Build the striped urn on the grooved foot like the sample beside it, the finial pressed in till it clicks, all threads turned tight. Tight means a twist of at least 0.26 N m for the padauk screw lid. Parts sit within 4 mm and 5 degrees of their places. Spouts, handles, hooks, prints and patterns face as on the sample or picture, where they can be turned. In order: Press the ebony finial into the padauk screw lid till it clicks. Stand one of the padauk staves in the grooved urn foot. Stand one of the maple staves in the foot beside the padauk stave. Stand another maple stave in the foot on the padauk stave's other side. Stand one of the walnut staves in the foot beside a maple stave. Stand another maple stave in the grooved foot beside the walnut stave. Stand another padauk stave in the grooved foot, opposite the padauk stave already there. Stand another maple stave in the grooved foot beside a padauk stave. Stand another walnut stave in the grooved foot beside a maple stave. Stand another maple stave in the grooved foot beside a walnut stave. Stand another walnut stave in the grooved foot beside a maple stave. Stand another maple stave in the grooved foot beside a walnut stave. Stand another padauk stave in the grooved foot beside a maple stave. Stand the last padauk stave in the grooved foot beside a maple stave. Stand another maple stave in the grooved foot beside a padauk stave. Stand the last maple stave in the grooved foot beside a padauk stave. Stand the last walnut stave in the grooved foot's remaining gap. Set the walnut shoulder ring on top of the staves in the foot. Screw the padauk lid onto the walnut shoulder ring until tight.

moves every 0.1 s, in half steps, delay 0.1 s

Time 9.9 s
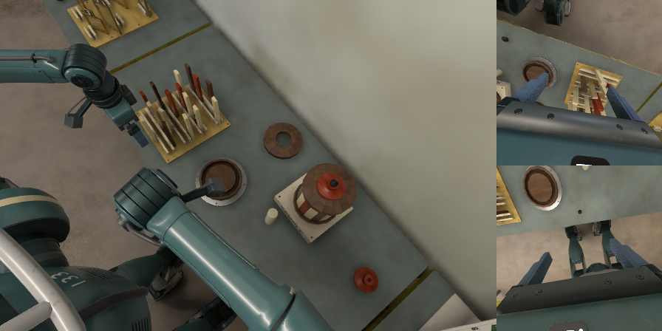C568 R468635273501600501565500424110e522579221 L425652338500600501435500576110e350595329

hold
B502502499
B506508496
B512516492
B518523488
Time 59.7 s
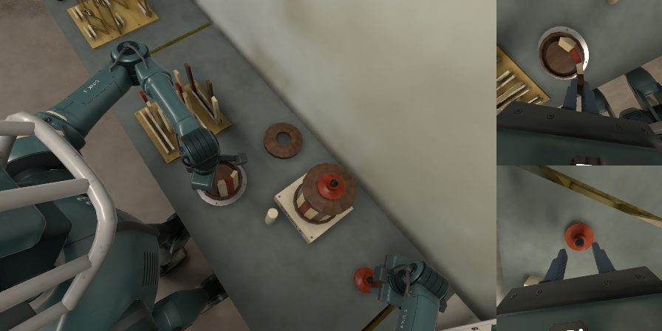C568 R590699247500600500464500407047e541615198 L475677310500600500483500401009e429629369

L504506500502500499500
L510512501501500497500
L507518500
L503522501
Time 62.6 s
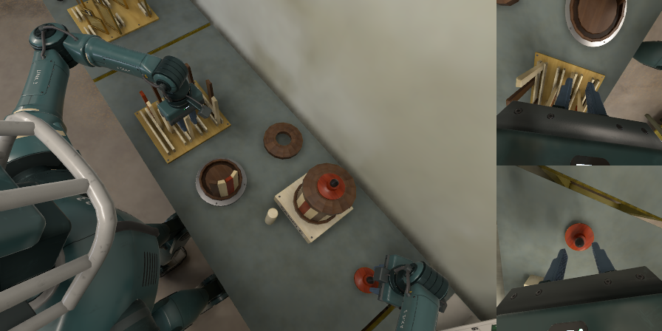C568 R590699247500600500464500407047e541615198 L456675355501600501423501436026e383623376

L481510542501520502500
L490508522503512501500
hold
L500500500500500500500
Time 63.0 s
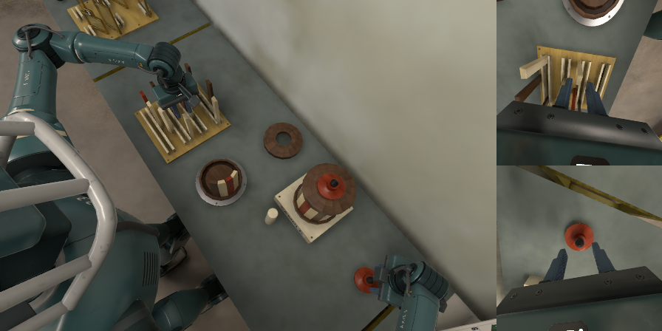C568 R590699247500600500464500407047e541615198 L451677365500600501414501450026e376623374

hold
hold
L500508500
L500518500
L502526499
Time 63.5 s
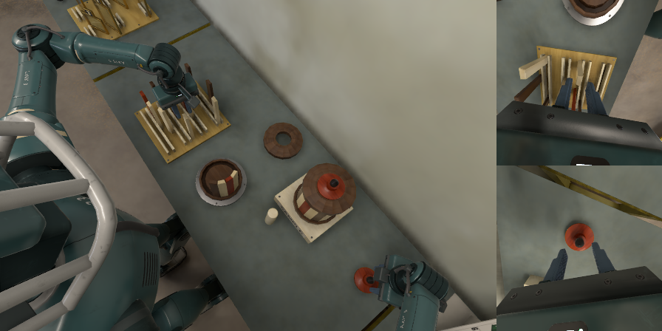C568 R590699247500600500464500407047e541615198 L451678365500600501414501450026e376623374

L502530499e503500501
L500526500
L500520500500498500474
L500514500
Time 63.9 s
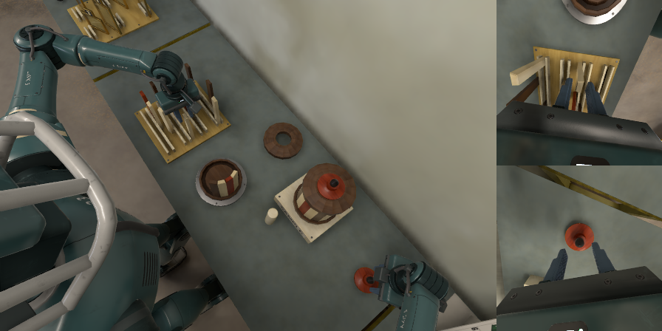C568 R590699247500600500464500407047e541615198 L451684365500600501414500450026e376623374

L500506500
hold
hold
hold
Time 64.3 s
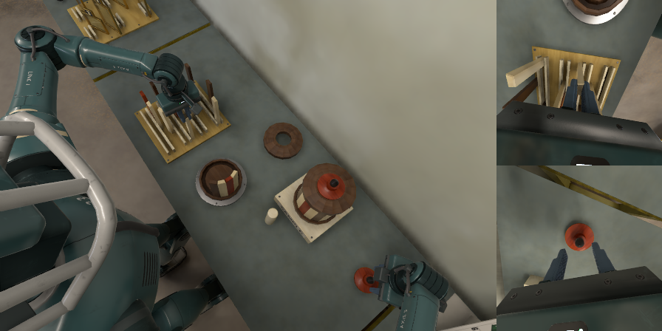C568 R590699247500600500464500407047e541615198 L451685365500600501414500449009e376624374

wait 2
L500482500
L501464497
L503452489500498500500
L507452477500494500500
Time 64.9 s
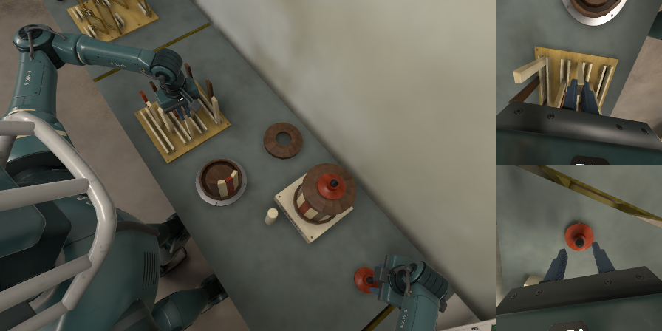C568 R590699247500600500464500407047e541615198 L452680365500600501414500449009e376623374

L519468449500484500500
L526490422500476500500
L532500409501472502500
L531502404500472500500
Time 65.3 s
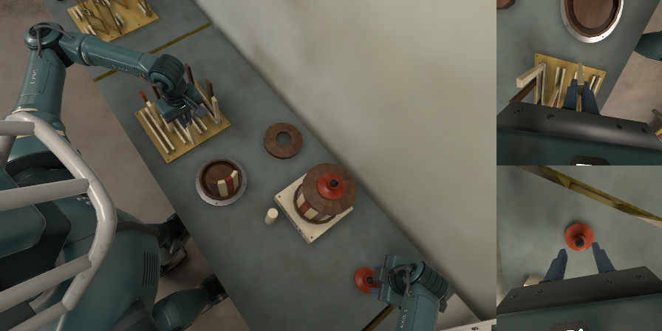C568 R590699247500600500464500407047e541615198 L456674352500600501422501438009e382623376

L532502402500470500500e585508505
L531502404500470500500e592508499
L533502406498472501500e595508495
L531504412498474501500
